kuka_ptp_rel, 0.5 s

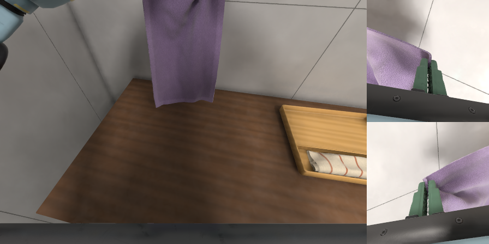R joints 132 18 -85 70 51 -66 -32, 738 -103 514, 92 1 -40, -40 -1 -92, 5. L joints 124 16 -70 68 42 -73 -39, 740 104 515, 91 0 -41, 41 1 91, 4. Torso joints 449. Base. Head 0 50. Camera 166 0 559, 64 0 -77, 0 -100 0

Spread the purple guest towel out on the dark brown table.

R: PTP_REL {A1 -0.05, A2 0.69, A3 0.08, A4 0.61, A5 0.05, A6 0.07, A7 0.05}
R: GRIP(0.0)
L: PTP_REL {A1 0.17, A2 -0.54, A3 -0.13, A4 -0.29, A5 -0.14, A6 -0.18, A7 0.12}
L: GRIP(0.0)
SET_base({forward -0.9, left -9.9, turn_left -1.13})
